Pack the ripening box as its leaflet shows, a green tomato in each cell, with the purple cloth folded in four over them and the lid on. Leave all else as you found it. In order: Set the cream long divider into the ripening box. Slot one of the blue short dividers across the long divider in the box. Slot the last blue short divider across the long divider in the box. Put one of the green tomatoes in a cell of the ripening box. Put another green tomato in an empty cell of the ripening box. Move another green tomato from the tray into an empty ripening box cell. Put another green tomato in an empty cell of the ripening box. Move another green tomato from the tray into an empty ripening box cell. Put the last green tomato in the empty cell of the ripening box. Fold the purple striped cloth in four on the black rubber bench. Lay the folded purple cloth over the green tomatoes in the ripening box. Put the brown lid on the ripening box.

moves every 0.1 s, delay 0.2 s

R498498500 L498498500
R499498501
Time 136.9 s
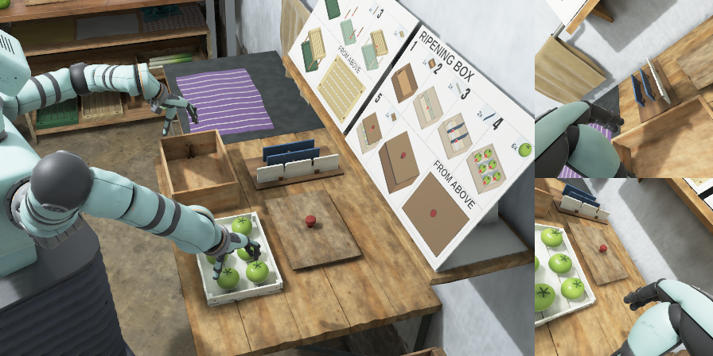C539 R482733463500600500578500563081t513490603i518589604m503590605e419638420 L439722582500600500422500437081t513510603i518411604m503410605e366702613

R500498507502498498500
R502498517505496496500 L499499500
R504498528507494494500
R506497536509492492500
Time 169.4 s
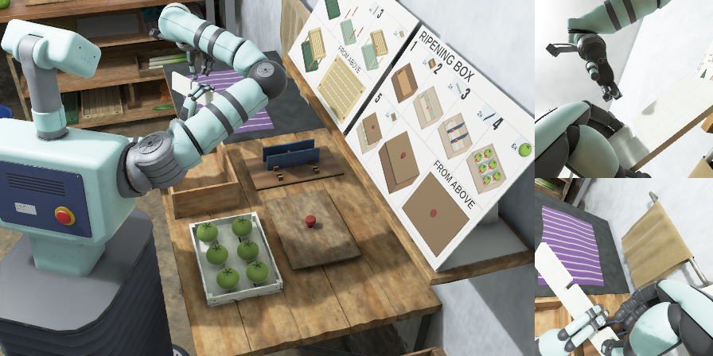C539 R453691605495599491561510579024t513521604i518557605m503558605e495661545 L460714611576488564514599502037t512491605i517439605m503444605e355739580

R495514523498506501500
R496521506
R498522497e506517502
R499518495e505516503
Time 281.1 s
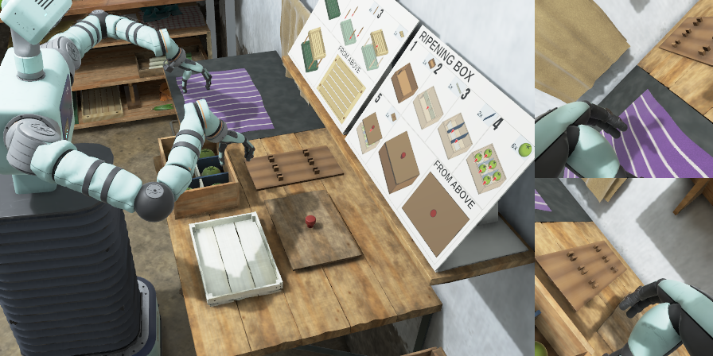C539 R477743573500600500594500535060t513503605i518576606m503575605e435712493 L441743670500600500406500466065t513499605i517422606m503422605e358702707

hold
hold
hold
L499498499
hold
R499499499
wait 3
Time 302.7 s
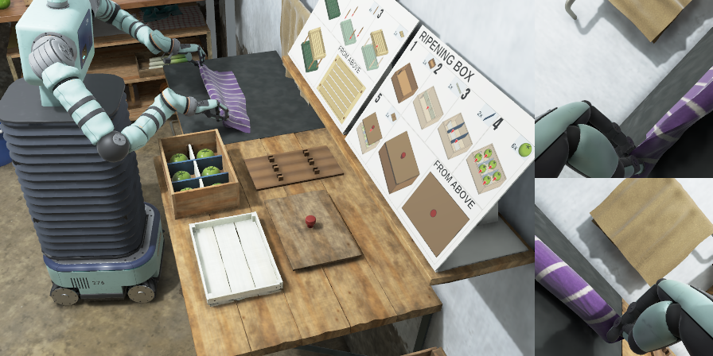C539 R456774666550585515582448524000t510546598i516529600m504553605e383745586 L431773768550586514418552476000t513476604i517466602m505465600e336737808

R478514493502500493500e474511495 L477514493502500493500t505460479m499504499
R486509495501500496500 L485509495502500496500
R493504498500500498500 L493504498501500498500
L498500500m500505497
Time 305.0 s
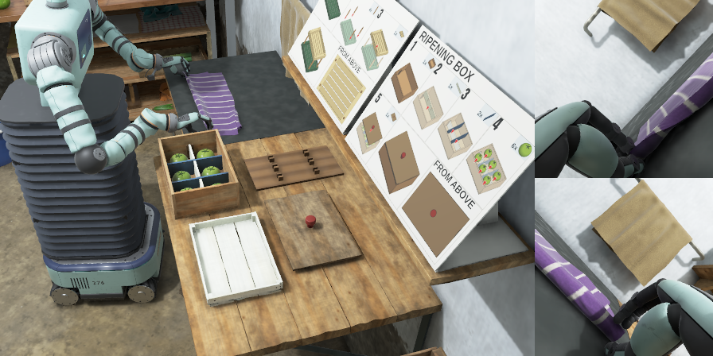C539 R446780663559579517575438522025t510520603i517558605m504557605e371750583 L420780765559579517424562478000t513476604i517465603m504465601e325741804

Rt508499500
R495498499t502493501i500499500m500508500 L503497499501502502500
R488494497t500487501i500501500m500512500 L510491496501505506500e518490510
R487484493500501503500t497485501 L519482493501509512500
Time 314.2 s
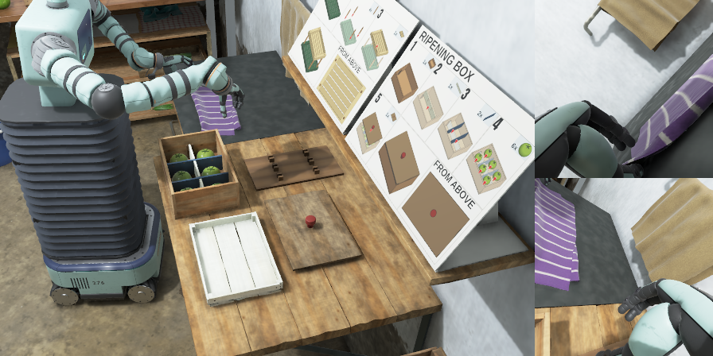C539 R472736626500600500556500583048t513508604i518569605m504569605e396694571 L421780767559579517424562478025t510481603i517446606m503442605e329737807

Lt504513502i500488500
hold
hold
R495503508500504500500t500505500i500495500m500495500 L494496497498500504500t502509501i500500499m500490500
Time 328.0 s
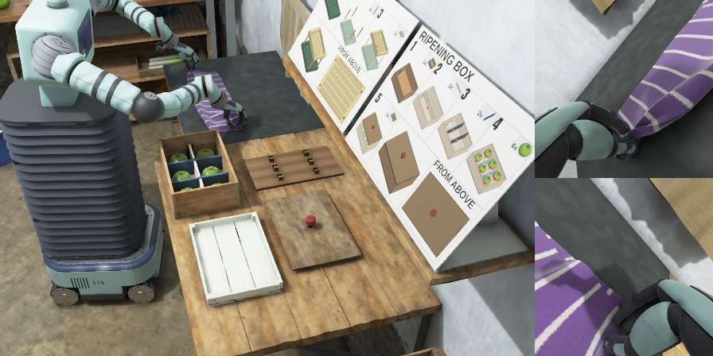C539 R471782675500600500596500528014t513526604i518553605m503553605e412721605 L420774766502600501401502484000t516455603i521442605m503443604e344722815

hold
L499499500
Ri500503501 L500497500
L503488502500497500500
L508479504500494501500
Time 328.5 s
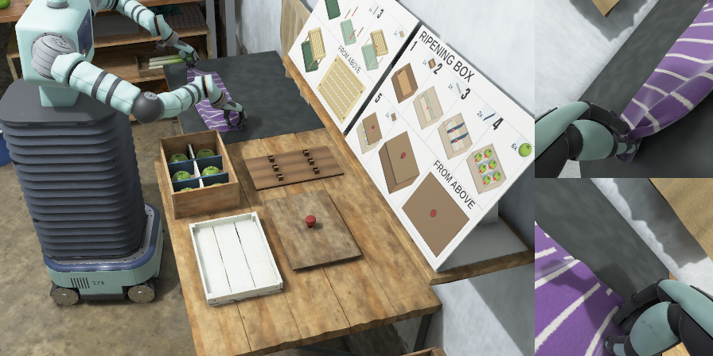C539 R471782675500600500596500528014t513526604i518552605m503553605e412721605 L421773766502600501401502484000t516455603i521442605m503443604e344722815

L513475505500493501500
Ri500502500 L517473507500494501500
L521475508500496501500
L523480508500497500500
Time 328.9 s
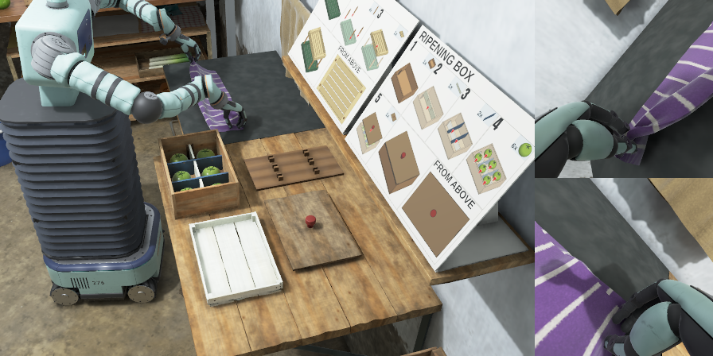C539 R471782675500600500596500528014t513526604i518552605m503553605e412721605 L426763769500600500403500475000t516455603i521443605m503443604e350718816

L520486507
L515490505
Ri499503501 L508494502
Rt500501500
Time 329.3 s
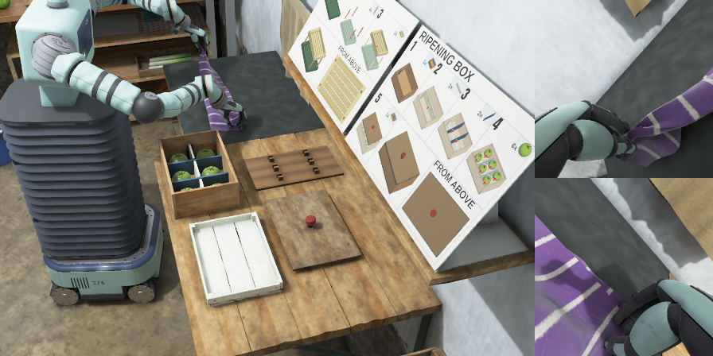C539 R471782675500600500596500528014t513526604i518552605m503553605e412721605 L434757772500600500404500473000t516455603i521443605m503443604e356716815

hold
Ri500503501
hold
hold
Ri501503501
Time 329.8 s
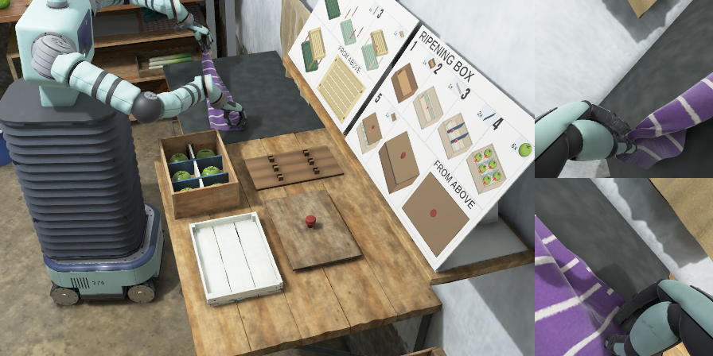C539 R471782675500600500596500528014t513526604i517553605m503553605e412721605 L436756772500600500404500473000t516455603i521443605m503443604e356716815

hold
L503499500
Rt500499500 L513500500
L523501501
L529502502
L526504501500499497500
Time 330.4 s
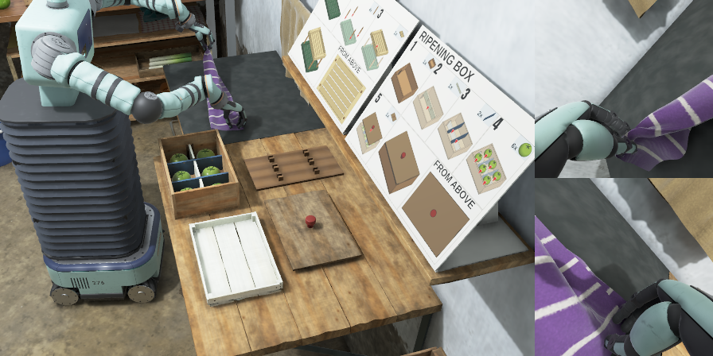C539 R471782675500600500596500528014t513526604i518553606m503553605e412721605 L440757773500600500404500473000t516455603i521443605m503443604e360718813

L510509498502499491500
L492513495505500485500
L479514494506500482500
L472516493505500482500
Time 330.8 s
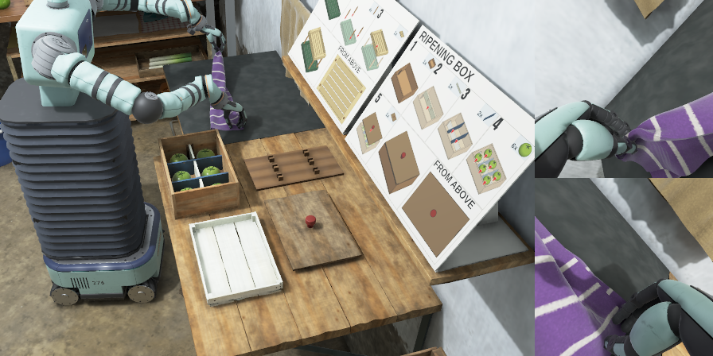C539 R471782675500600500596500528014t513526604i518552605m503553605e412721605 L448761773509600502404509472000t516455603i521442605m503443604e360724811

Ri500503500 L470518492505500483500
Ri500503500 L470519492505500484500
L469519492504500485500
L469519492504500487500e464515492
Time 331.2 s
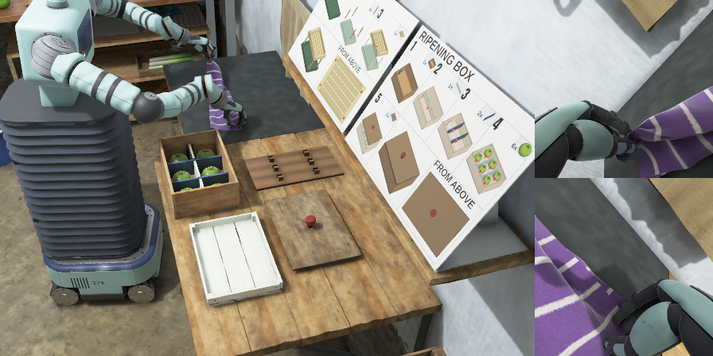C539 R471782675500600500596500528015t513526604i518553605m503553605e412721605 L437768770534593510410536474000t516455603i521442605m503443604e343733810

L469518492504500488500e467511492
L471516493503500490500
Ri500503501 L477512494502500493500
Rt500505499i500499500m501499500 L485508496502500495500
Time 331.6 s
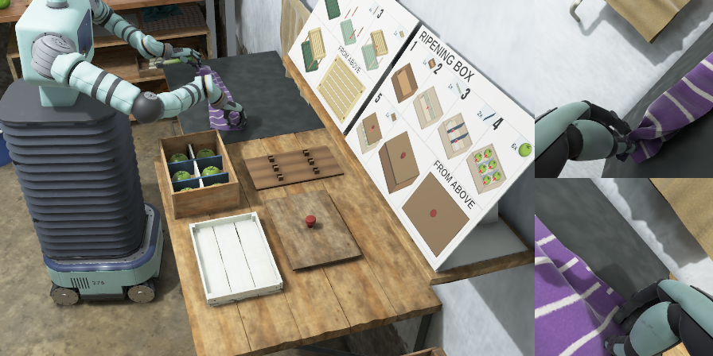C539 R471782675500600500596500528015t513526604i518553605m503553605e412721605 L424776767551584515419554476000t516455603i521442606m503443604e328739806

Rt501510497i500495498m501497499 L493503498
Rt501514496i500492498m500496499
Rt501509497i500493498m500497499
Rt500503499i500497499
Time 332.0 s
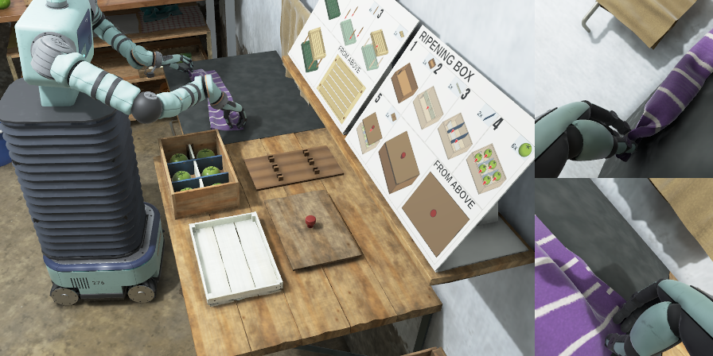C539 R471782675500600500596500528007t513532603i518551604m504551604e412721605 L419779766556581516422559477000t516455603i521442606m503443604e323740804

Rt500498501i499500500
R499496499t499486503i500509502m500506501
R499486499t499481503i500517502m500512501
R499474497500499499500t499478502i500521501m500516501
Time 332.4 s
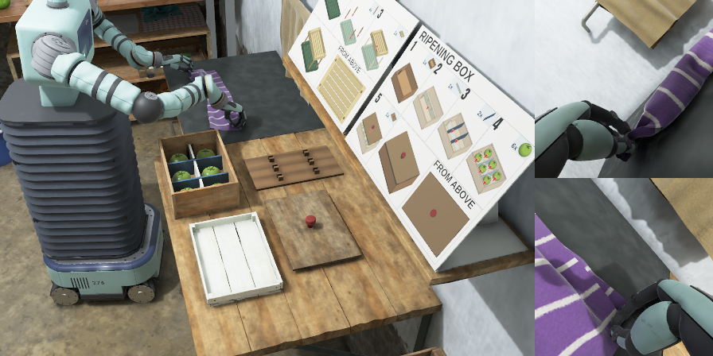C539 R471783674500600499596500528000t513536602i517548603m504549604e412720605 L419779766556581516422559477000t516455603i521442606m503443604e323740804

R498463490500494500500t500482501m500515501
R496458480500489500500i500508500
R495459469501482500500m500505500
R494464460500477501500
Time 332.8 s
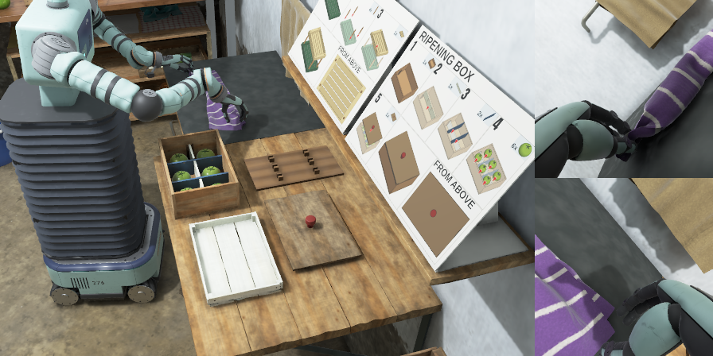C539 R470770672500600499594500534042t513513605i517568605m504566605e412712597 L419779766556581516422559477000t516455603i521442606m503443604e323740804

R494466458500475501500
R495467458500475500500
R495467458500475500500
R495467458500476501500
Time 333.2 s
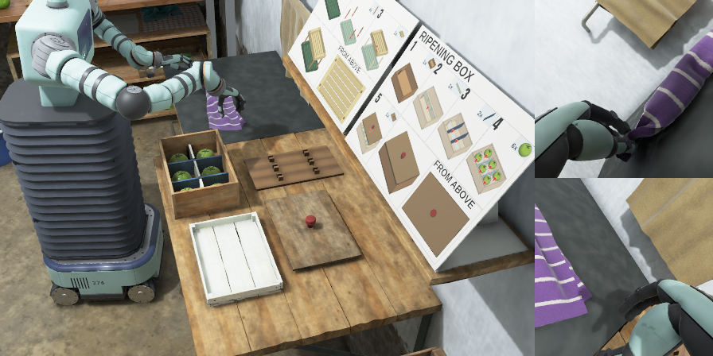C539 R468755655500600499577500563048t513509605i518570605m504569605e404701580 L419779766556581516422559477000t516455603i521442606m503443604e323740804

R495469462500478501500
R496473467501480500500
R497480476501485500500
R498487485500491501500
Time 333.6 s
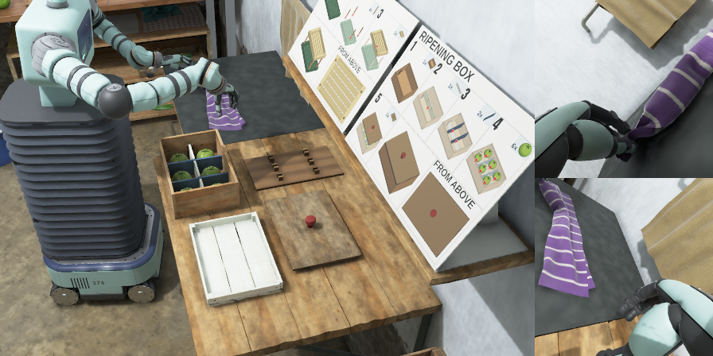C539 R466742638501600499551500586048t513509605i518570605m504569605e397695572 L419779766556581516422559477000t516455603i521442606m503443604e323740804

R498493493500496501500
hold
hold
Lt503469479i496525490m501508498
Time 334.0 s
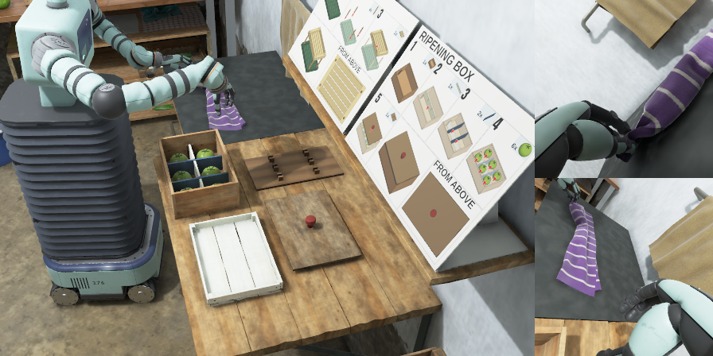C539 R465738632500600500541499591048t513509605i518570605m504569605e397694571 L419779766556581516422559477000t516455603i521442606m503443604e324740804

Lt497495496i497492500m500499501
Lt495505499i495487500
Lt494506499i495487500
Lt495513501i497493500
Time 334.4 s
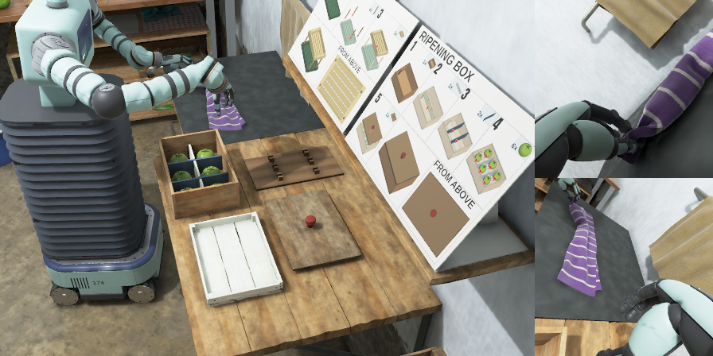C539 R465738632500600500541500591048t513509605i518570605m504569605e397694571 L419779766556581516422559477003t515455602i520436606m503441605e324740804

Lt495518502
Lt495521502
hold
hold
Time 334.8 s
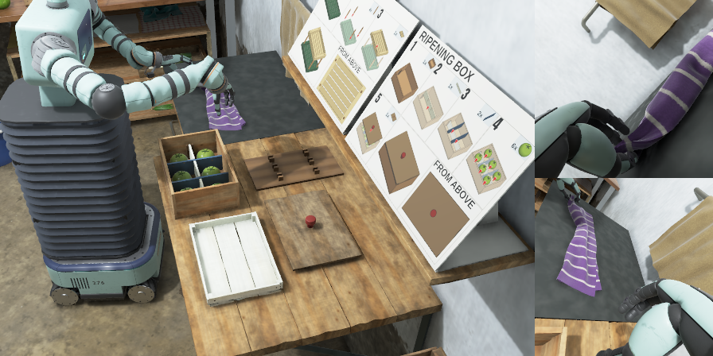C539 R465738632500600500541500591048t513509605i518570605m504569605e397694571 L419779766556581516422559477024t509472604i518429606m503442605e324740804

hold
hold
hold
R499502508500505500500t500504500i500497500m500497500 L492495498499501503500t506501500i500501500m500498500
R498507518499512500500t500510500i500492500m500492500 L486490496498501507500i500507500
